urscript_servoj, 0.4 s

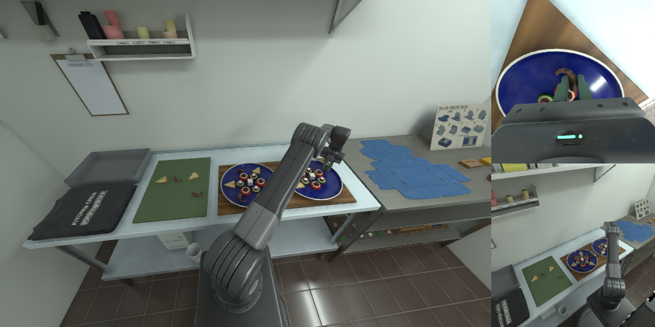R joints 44 76 27 0 78 3, 551 -567 54, -1 0 -100, -74 -68 1, 18. Torso joints 520. Base. Head -7 42. Camera -85 -13 718, 74 -9 -67, -12 -99 0
servoj([0.7683, 1.3218, 0.4636, -0.0054, 1.3580, 0.0595])
rq_move(213)
set_torso([0.520])
set_base([0.000, 0.000, 0.0000])
set_head([-0.1204, 0.7330])

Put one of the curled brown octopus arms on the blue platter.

servoj([0.7704, 1.3412, 0.4780, 0.0001, 1.3167, 0.0562])
rq_move(178)
set_head([-0.1180, 0.7329])
